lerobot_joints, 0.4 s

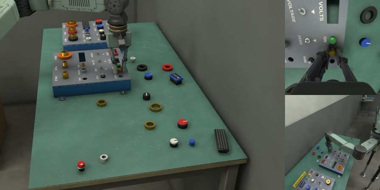R joints -57 100 87 100 80 91 64, 734 53 68, 1 0 -100, 95 -31 1, 18. Torso joints 619. Base. Camera 220 -1000 664, 43 74 -52, 87 -50 1
{"j1.pos": -56.6, "j2.pos": 99.7, "j3.pos": 87.2, "j4.pos": 100.0, "j5.pos": 80.0, "j6.pos": 90.8, "j7.pos": 64.1, "grip.pos": 15, "t1.pos": 619.3, "forward.pos": 0.0, "left.pos": 0.0, "turn_left.pos": 0.0}

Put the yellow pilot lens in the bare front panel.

{"j1.pos": -56.6, "j2.pos": 98.3, "j3.pos": 88.9, "j4.pos": 100.3, "j5.pos": 81.5, "j6.pos": 89.3, "j7.pos": 64.1, "grip.pos": 7, "t1.pos": 617.6, "forward.pos": 0.1, "left.pos": 0.0, "turn_left.pos": 0.0}
